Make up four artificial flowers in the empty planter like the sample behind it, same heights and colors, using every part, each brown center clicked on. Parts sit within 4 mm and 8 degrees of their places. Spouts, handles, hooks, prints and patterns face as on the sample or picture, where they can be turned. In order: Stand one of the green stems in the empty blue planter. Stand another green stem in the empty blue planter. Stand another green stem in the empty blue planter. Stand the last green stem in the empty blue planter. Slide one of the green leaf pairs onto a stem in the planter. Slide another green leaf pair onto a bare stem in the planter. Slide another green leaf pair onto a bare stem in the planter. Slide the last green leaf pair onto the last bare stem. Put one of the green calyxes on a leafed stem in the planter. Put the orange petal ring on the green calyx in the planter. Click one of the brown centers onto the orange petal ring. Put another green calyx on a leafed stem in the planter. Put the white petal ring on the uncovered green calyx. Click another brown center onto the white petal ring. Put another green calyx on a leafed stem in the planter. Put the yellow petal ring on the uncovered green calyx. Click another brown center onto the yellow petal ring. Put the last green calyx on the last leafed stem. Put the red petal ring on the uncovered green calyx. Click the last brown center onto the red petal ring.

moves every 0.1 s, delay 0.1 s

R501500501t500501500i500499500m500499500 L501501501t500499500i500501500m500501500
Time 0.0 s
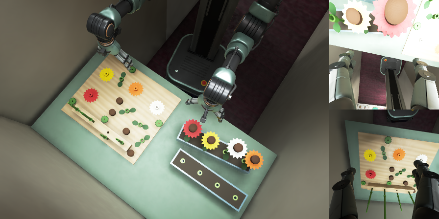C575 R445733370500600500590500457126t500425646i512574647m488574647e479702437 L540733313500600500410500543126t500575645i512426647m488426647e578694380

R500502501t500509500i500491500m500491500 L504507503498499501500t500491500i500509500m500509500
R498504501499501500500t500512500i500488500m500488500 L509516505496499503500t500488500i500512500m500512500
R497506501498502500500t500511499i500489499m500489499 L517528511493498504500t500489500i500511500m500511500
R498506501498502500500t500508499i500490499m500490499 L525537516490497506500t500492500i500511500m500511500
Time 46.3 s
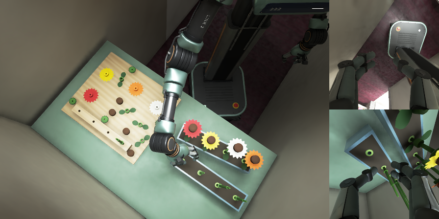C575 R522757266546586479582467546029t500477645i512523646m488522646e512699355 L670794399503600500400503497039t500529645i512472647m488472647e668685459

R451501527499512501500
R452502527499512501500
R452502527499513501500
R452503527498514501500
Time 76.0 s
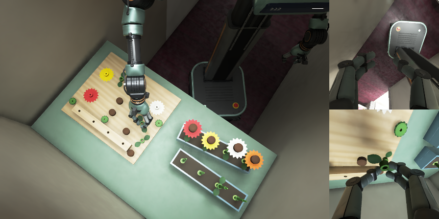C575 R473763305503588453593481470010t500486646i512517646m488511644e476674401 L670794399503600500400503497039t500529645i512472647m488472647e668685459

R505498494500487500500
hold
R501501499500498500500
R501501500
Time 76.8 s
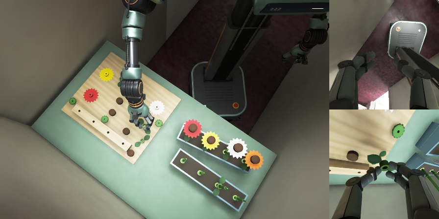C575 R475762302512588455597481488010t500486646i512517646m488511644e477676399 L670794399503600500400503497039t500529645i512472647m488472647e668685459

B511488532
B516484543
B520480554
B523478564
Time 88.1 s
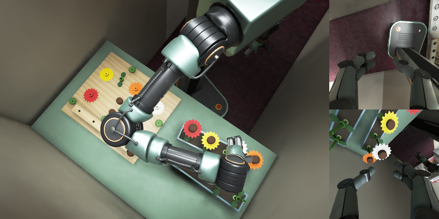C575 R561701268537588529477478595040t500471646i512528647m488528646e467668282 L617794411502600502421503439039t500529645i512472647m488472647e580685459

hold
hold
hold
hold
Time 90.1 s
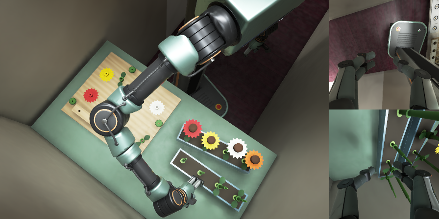C575 R528747234548588508542470586040t500471646i512528647m488528646e460667291 L616794411502600501421503439039t500529645i512472647m488472647e579685459

R478526491500520502500
R478524494500519502500
R479524497500519503500
R478523500499520503500
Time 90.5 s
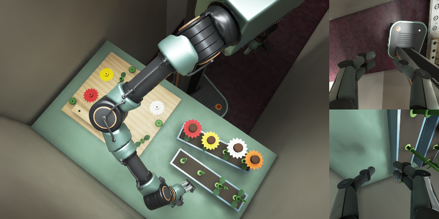C575 R518758230545589495565471570040t500471646i512528647m488528646e459669294 L616794411502600501421503439039t500529645i512472647m488472647e579685459

R478521504499520503500
R479518507499519503500
R479517509500519503500
R480515512500519502500
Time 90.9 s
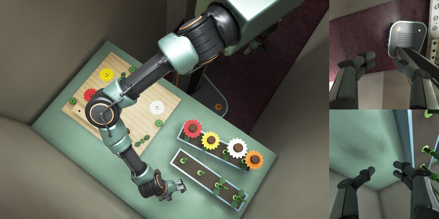C575 R509766232538591482584475549040t500471646i512528647m488528646e456667297 L616794411502600501421503439039t500529645i512472647m488472647e579685459

R481513514499519502500
R483511516499519503500
R485509516500518503500
R487508516500517502500
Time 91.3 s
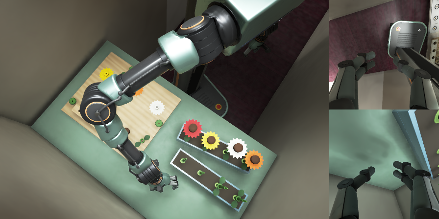C575 R501771237528592472594478524040t500471646i512528647m488528646e453661299 L616794411503600501421503439039t500529645i512472647m488472647e579685459

R488506515500516502500
R489505516499516502500
R489505516499517502500
R490504517499518501500
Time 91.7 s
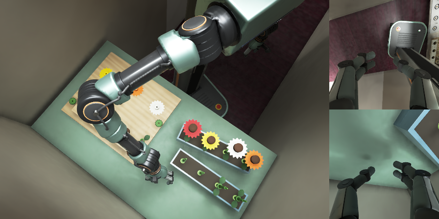C575 R495773244519592466598481502040t500471646i512528647m488528646e451657299 L616794411502600501421503439039t500529645i512472647m488472647e579685459

R490504518499519502500
R490503518499519502500
R490503519499520502500
R490502520500520502500
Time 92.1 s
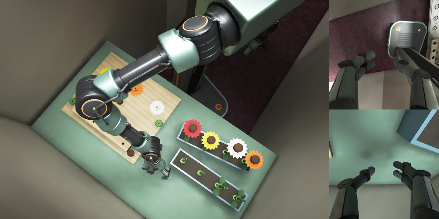C575 R490774251507592461596483476040t500471646i512528647m488528646e450657302 L616794411502600501421503439039t500529645i512472647m488472647e579685459

R491502520500520502500
R491502519499520502500
R492502518499519502500
R493501519499519502500
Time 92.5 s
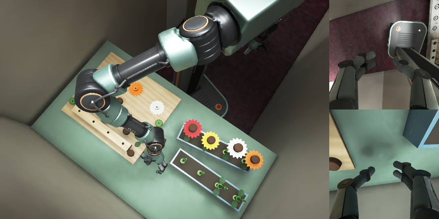C575 R486775260492591460585485450040t500471646i512528647m488528646e448659307 L616794411502600501421503439039t500529645i512472647m488472647e579685459

R493501519499520502500
R493501518499520502500
R493501518499519501500
R494501518499519501500
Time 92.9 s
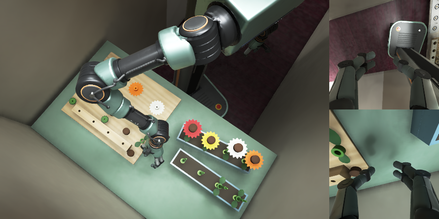C575 R482775267479590463568486428040t500471646i512528647m488528646e447664315 L616794411502600501421503439039t500529645i512472647m488472647e579685459

R494502517500519501500
R494502516500519502500
R494502517499519502500
R495502517499520501500
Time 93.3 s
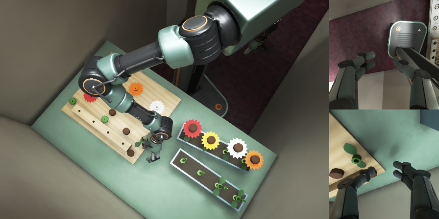C575 R479775275468590470545487412040t500471646i512528647m488528646e448669322 L616794411502600501421503439039t500529645i512472647m488472647e579685459

R495503517499519501500
R496503515499518501500
R497503510500512500500
R499502503500504500500
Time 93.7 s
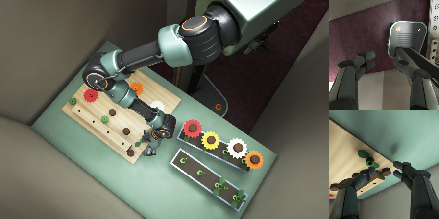C575 R477776282460589478520485403040t500471646i512528647m488528646e449673328 L616794411502600501421503439039t500529645i512472647m488472647e579685459

R500501500
hold
R501501501500501500500
R500503506500508500500
R498505511499515500500
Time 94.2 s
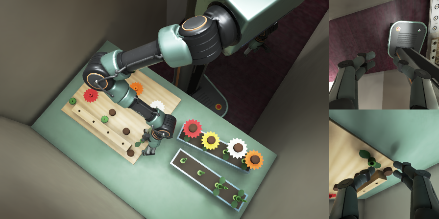C575 R476776282459589479519485403040t500471646i512528647m488528646e450674328 L616794411502600501421503439039t500529645i512472647m488472647e579685459

R498506513499516501500
R498506511499513501500
R499504507500509500500
R499503504500506500500
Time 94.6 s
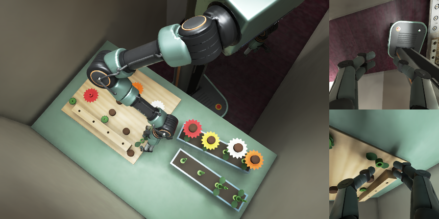C575 R475777287455588486499484401040t500471646i512528647m488528646e452678332 L616794411502600501421503439039t500529645i512472647m488472647e579685459

R500502502
hold
hold
hold
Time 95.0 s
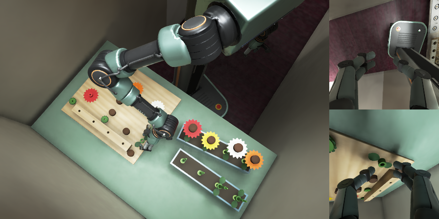C575 R475778288454588489493484402040t500471646i512528647m488528646e452678333 L616794411502600501421503439039t500529645i512472647m488472647e579685459

R493509501500501500500t500509500i500491500m500492500
R487516502500502500500t500513500i500488500m500489500
R490516502t500513500i500487500m500488500
R497511501t500506500i500494500m500495500
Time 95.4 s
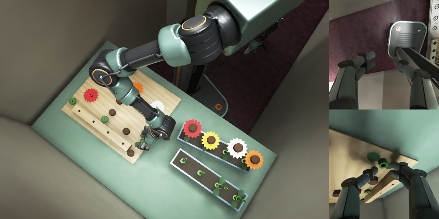C575 R472782289454588490492484402023t500480646i512520647m488521646e452679334 L616794411502600501421503439039t500529645i512472647m488472647e579685459

Rt500504500i500496500m500495500
Rt500503499i500497499m500499500
Rt500506498i500495498m500497499
Rt500509496i500492497m500496498
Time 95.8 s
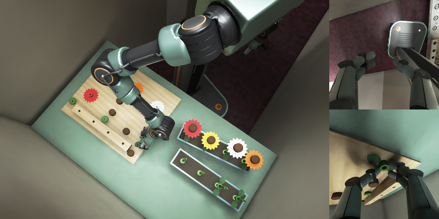C575 R472784289454588489492484402015t500484646i512517647m488516646e454681335 L616794411502600501421503439039t500529645i512472647m488472647e579685459

Rm500496498
Rt500508497i500490497m500496499
hold
hold
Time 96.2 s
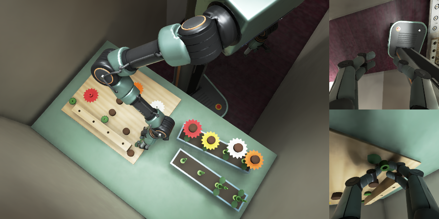C575 R472784289454588489492484402010t500486645i512517647m488511645e454681335 L616794411502600501421503439039t500529645i512472647m488472647e579685459

R500491499i500489496
R501481497500499500500
R505477485501496500500
R509480471502492500500
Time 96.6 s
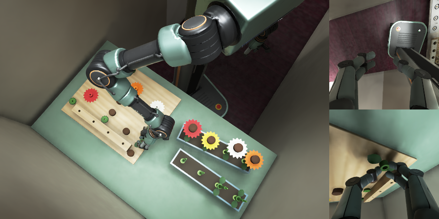C575 R472778288455588489493484402010t500486645i512517647m488510645e451677332 L616794411502600501421503439039t500529645i512472647m488472647e579685459

R512484458502487499500
R513488451502483499500
R514490450502481499500
R514492455501481499500
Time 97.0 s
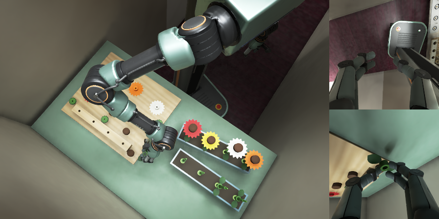C575 R477772270458589483513487402010t500486645i512517647m488510645e450670316 L616794411502600501421503439039t500529645i512472647m488472647e579685459

R514493460500480499500
R514494465500480498500
R515494468500481499500
R516494469500481499500
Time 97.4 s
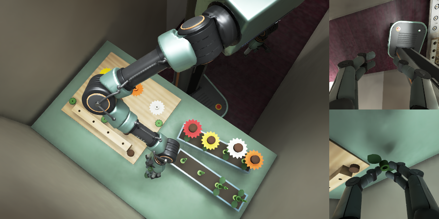C575 R483768253467590473540487409010t500486645i512517647m488510645e452669308 L616794411502600501421503439039t500529645i512472647m488472647e579685459

R516495472500481498500
R516494474500480498500
R517494476500480499500
R517494479500481499500
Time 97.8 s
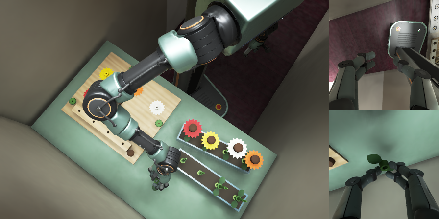C575 R490765241477591465563487424010t500486645i512517647m488510645e453667303 L616794411502600501421503439039t500529645i512472647m488472647e579685459

R517494480499481498500
R517493481499480498500
R517494483500480498500
R517493484500481498500
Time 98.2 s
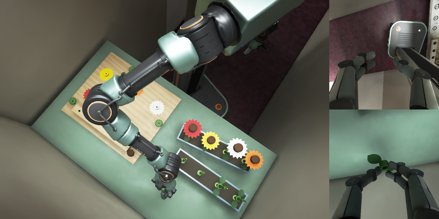C575 R497762233490591460582485445010t500486645i512517647m488510645e454665299 L616794411502600501421503439039t500529645i512472647m488472647e579685459

R518493485499481498500t500506498i500488496
R518493486499480499500
R518493489499481499500
R518493490499481498500
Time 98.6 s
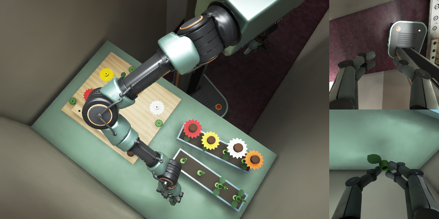C575 R505759227504591459594483470010t500486645i512517647m488510645e455662296 L616794411502600501421503439039t500529645i512472647m488472647e579685459

R518493491500481498500
R518492492500481499500
R518492494499481499500
R518492496499480499500
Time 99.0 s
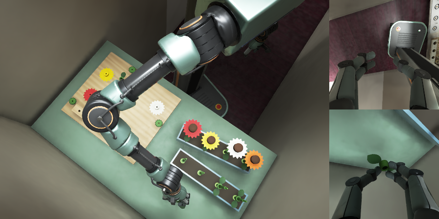C575 R513755223517591461598481497010t500486645i512517647m488510645e455660293 L616794411502600501421503439039t500529645i512472647m488472647e579685459

R518492498499480498500
R518492499500480499500
R517492501500481499500
R517492502500480499500
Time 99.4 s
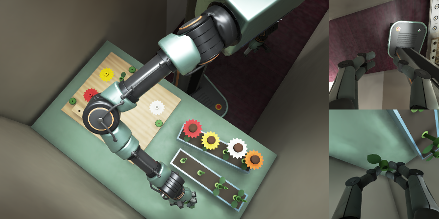C575 R520752223529590467595479525010t500486645i512517647m488510645e456659292 L616794411502600501421503439039t500529645i512472647m488472647e579685459

R516492504499480499500
R516492505499480499500
R515492507499480499500
R514492508500480499500
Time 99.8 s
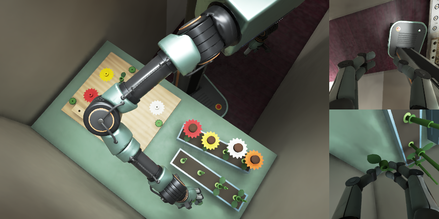C575 R527748225539589476583478551010t500486645i512517647m488510645e457659290 L616794411502600501421503439039t500529645i512472647m488472647e579685459

R513493508500481499500
R512493509500480499500
R511494510499480499500
R510494511499480499500
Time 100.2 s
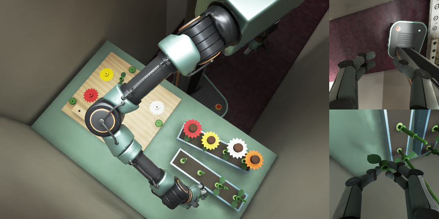C575 R532744228545588488565477573010t500486645i512517647m488510645e458661290 L616794411502600501421503439039t500529645i512472647m488472647e579685459

R510494512499481499500
R509494512500481500500
R508495513500481500500
R508495513499480500500
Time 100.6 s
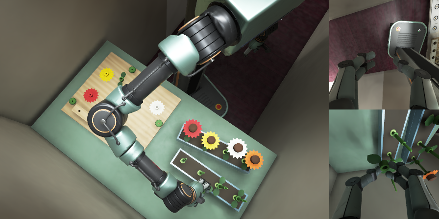C575 R536742234547588500542477588010t500486645i512517647m488510645e459664290 L616794411502600501421503439039t500529645i512472647m488472647e579685459

R507495513499480500500
R507496513500481500500
R506497514500481500500
R506497513500482500500
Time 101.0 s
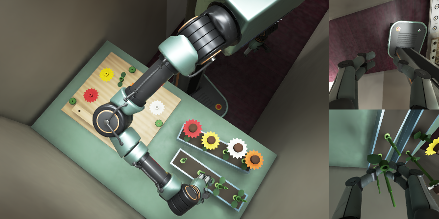C575 R539739239546588513515478596010t500486645i512517647m488510645e462669290 L616794411502600501421503439039t500529645i512472647m488472647e579685459

R503498508500488500500
R502500503
hold
hold
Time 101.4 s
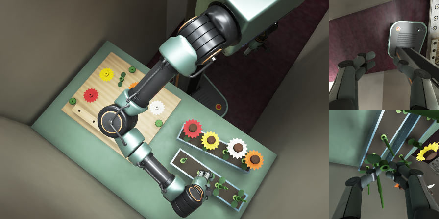C575 R540739242544588519501478598010t500486645i512517647m488510645e464674290 L616794411502600501421503439039t500529645i512472647m488472647e579685459

R501500505500493500500
R503499510499485500500
R505499513499482500500
R505500513499482500500
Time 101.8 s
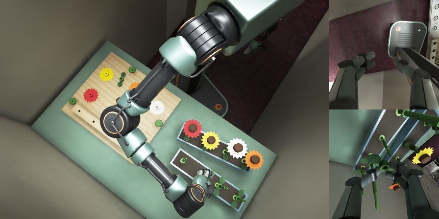C575 R541738245541588524488479597010t500486645i512517647m488510645e466676291 L616794411502600501421503439039t500529645i512472647m488472647e579685459

R503501510500486500500
R502501506500491501500
hold
R501501501500499500500
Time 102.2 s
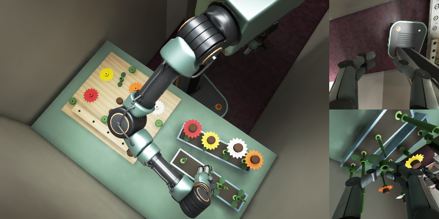C575 R542738249535588531471479593010t500486645i512517647m488510645e470682291 L616794411502600501421503439039t500529645i512472647m488472647e579685459

hold
hold
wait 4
Rt500506498i500488495
R500501501
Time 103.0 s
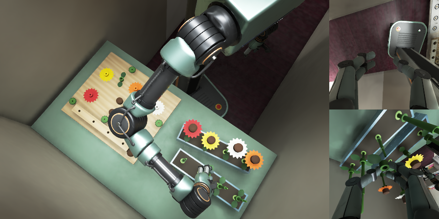C575 R542738249536588531471479593010t500486645i512517647m488510645e470682291 L616794411502600501421503439039t500529645i512472647m488472647e579685459

R495502503500501500500
R491504506500502500500
R493506505
R497510503
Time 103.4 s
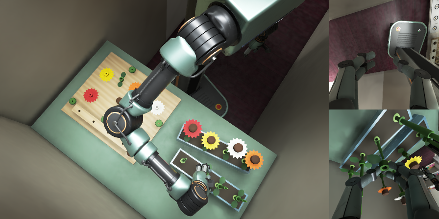C575 R539739250536588530473479594010t500485646i512516647m488510645e467679291 L616794411502600501421503439039t500529645i512472647m488472647e579685459

R501514500
R501518500
R501519500
R500520500
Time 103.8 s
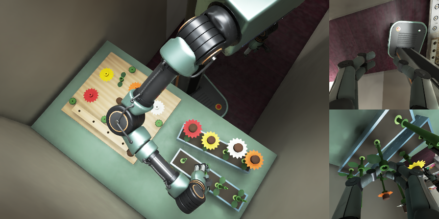C575 R539745250536588530473479594010t500485646i512516647m488510645e468682293 L616794411502600501421503439039t500529645i512472647m488472647e579685459

R500519500
R500519500
R500527500
R501535500
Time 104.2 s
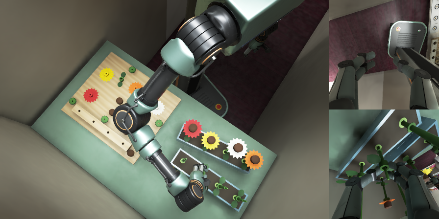C575 R539753250536588531473479594010t500485646i512516647m488510645e472689296 L616794411502600501421503439039t500529645i512472647m488472647e579685459

R501530501
R500517500
R500507500
hold
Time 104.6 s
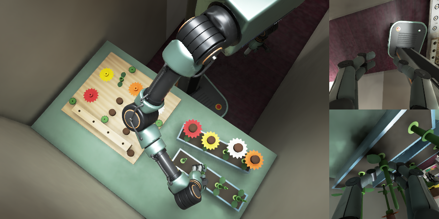C575 R539763250536588531473479594010t500485646i512516647m488510645e478696299 L616794411502600501421503439039t500529645i512472647m488472647e579685459

hold
hold
R500502500t500504499i500494498
Rt500501500i500499500
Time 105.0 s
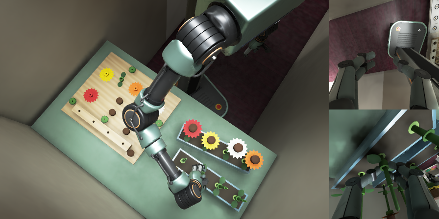C575 R539763250536588530473479594010t500485646i512516647m488510645e478696299 L616794411502600501421503439039t500529645i512472647m488472647e579685459

Rt500499500i500501500m500501500
Rt500497500i500502500m500503500
Rt500496499i500503499m500505500
R499500500t500492500i500507500m500509501
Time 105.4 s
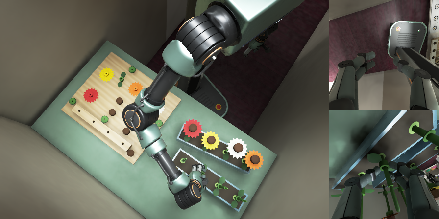C575 R539764250536588530473479594015t500483646i512518647m488512645e479696299 L616794411502600501421503439039t500529645i512472647m488472647e579685459

R495492500t500488500i500511500m500514502
R492482499i500508500m500512502
R497471500499501502500m500509501
R506464503499502504500
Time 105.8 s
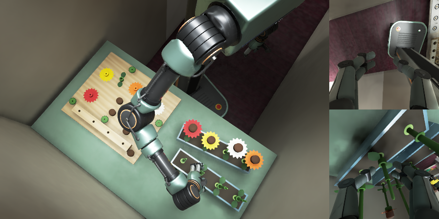C575 R537758250536588530473479594037t500471646i512528647m488525646e475693298 L616794411502600501421503439039t500529645i512472647m488472647e579685459

R516458510499503506500
R522456518499503508500
R522458528499504509500
R519463535499505508500
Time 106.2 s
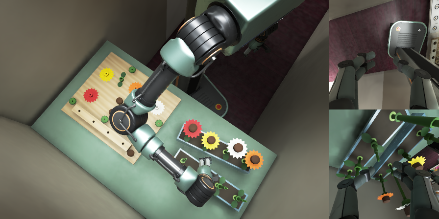C575 R544741255528592527479479595040t500470646i512528647m488528647e470686295 L616794411502600502421503439039t500529645i512472647m488472647e579685459

R515470543499505508500
R512477549500505508500
R509486552502505506500
R507495554503505503500
